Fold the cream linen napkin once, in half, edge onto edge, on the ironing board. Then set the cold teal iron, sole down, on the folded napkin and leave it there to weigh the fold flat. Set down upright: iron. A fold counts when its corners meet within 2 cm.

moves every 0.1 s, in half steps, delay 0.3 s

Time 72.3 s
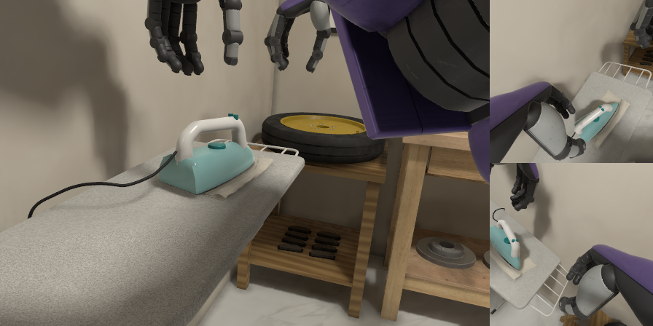C518 R538523556500600500403500523055t526542717i536621719m507622719r478623713l452627691e688478533 L484517469520596482573474437080t526471718i537365719m507365719r478364713l452361691e448426344

hold
hold
hold
hold
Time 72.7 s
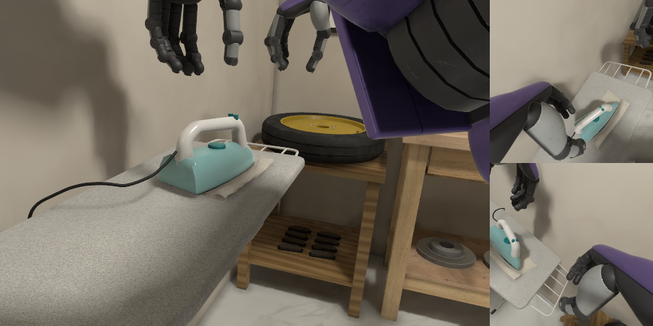C518 R538523556500600500403500523055t526542717i536621719m507622719r478623713l452627691e688478533 L484517469519596482573474437080t526471718i537365719m507365719r478364713l452361691e448426344

hold
hold
hold
hold
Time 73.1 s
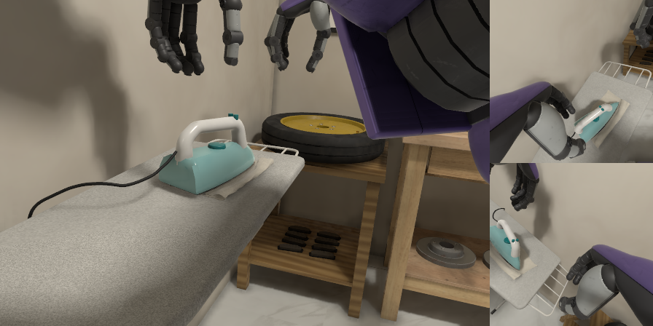C518 R538523556500600500403500523055t526542717i536621719m507622719r478623713l452627691e688478533 L484517469519596482573474437080t526471718i537365719m507365719r478364713l452361691e448426344

done
